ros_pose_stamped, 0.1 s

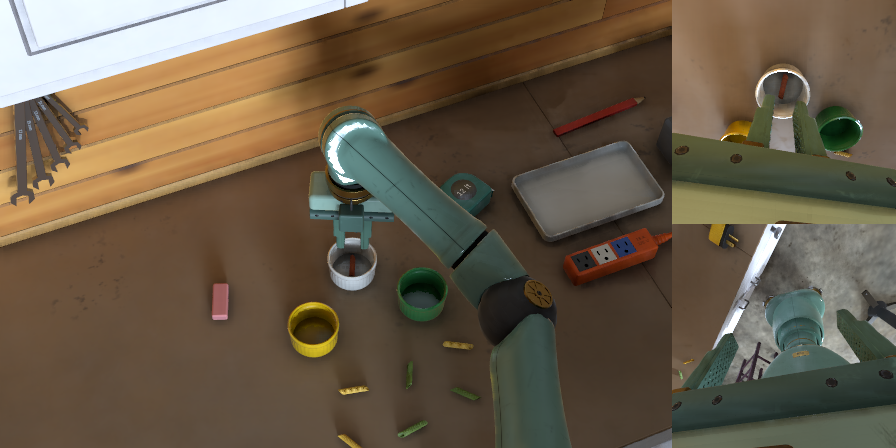R 412 2 253, 0 0 -100, 0 -100 0, 110. L 479 607 81, -1 -1 -100, 34 -94 0, 22. Camera -319 270 1362, 52 24 -82, 40 -92 -1
right_pose: {position: {x: 0.4118, y: 0.0024, z: 0.2532}, orientation: {x: -1.000, y: 0.000, z: 0.001, w: 0.000}}
right_gripper: {position: 0.1100}
left_pose: {position: {x: 0.4787, y: 0.6069, z: 0.0807}, orientation: {x: 0.985, y: 0.174, z: -0.005, w: 0.002}}
left_gripper: {position: 0.0219}

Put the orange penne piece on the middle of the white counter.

right_pose: {position: {x: 0.4117, y: 0.0023, z: 0.2530}, orientation: {x: -1.000, y: 0.000, z: 0.001, w: 0.000}}
left_pose: {position: {x: 0.4799, y: 0.6082, z: 0.0720}, orientation: {x: 0.985, y: 0.174, z: 0.000, w: 0.001}}
